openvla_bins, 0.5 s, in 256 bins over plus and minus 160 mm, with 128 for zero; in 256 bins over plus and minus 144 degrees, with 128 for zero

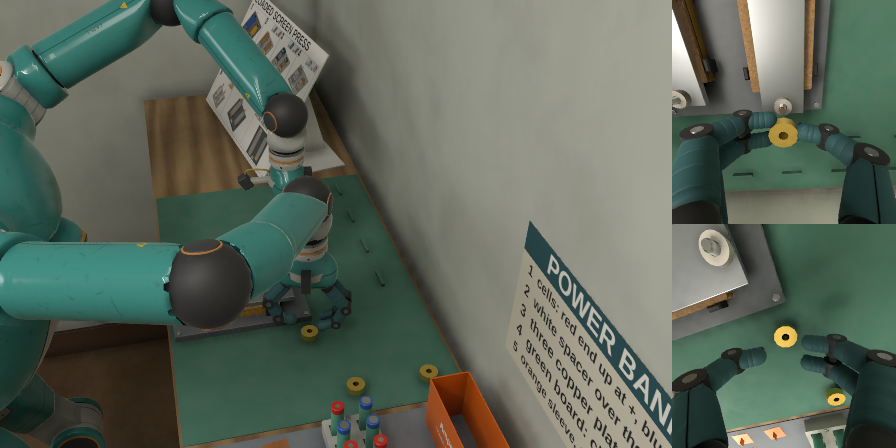R -45 158 1216, -1 81 58, 100 2 -1, 33, tips 0 -26 129, 12 24 131, -12 24 131. L -85 16 1370, -2 82 58, -14 -57 81, 18, tips 0 19 129, 12 -15 130, -12 -18 131. Base. Camera 1690, 1 -82 -58

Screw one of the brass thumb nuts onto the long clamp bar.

128 128 128 128 128 128 67 128 128 128 128 128 128 128 128 128 121 130 127 128 121 123 8 128 128 128 128 128 128 128 128 128 128 128 128
